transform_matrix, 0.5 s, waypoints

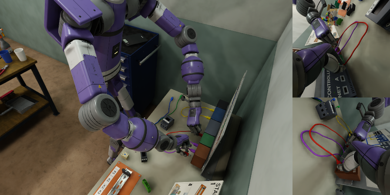R 510 -110 732, 57 2 -82, 0 100 3, 1, tips 15 36 124, 16 59 125, 7 45 63, -10 43 56. L 521 30 730, 57 -2 -82, 0 100 -3, 0, tips 17 -39 124, 17 -55 125, 6 -45 63, -10 -43 56. Base. Camera 562 -591 1526, -36 62 -70, 85 52 2
right matrix: -0.818 0.001 0.575 0.510 0.016 1.000 0.020 -0.110 -0.574 0.025 -0.818 0.732; gripper: 0.001; thumb: 0.015 0.036 0.124; index: 0.016 0.059 0.125; middle: 0.007 0.045 0.063; ring: -0.010 0.043 0.056
left matrix: -0.822 0.003 0.570 0.521 -0.013 1.000 -0.024 0.030 -0.570 -0.027 -0.821 0.730; gripper: 0.000; thumb: 0.017 -0.039 0.124; index: 0.017 -0.055 0.125; middle: 0.006 -0.045 0.063; ring: -0.010 -0.043 0.056
base: 0.000 0.000 0.000

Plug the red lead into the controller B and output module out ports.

right matrix: -0.819 0.002 0.574 0.511 0.016 1.000 0.020 -0.110 -0.573 0.026 -0.819 0.732; thumb: 0.017 0.049 0.120; index: 0.018 0.045 0.120; ring: -0.010 0.042 0.056
left matrix: -0.818 0.000 0.576 0.525 -0.016 1.000 -0.022 0.031 -0.576 -0.027 -0.817 0.731; thumb: 0.016 -0.048 0.121; index: 0.017 -0.048 0.122; ring: -0.010 -0.042 0.056
